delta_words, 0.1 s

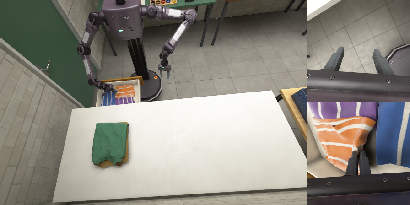R -519 1315 819, 55 83 9, -83 56 -4, 3. L 11 1113 829, 1 91 -40, -88 20 43, 60. Base. Camera 2014, -8 89 45, 100 9 0

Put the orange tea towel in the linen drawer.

R left 6 down 10 tipright 1 close 2 L right 0 tipaway 0 B500500500
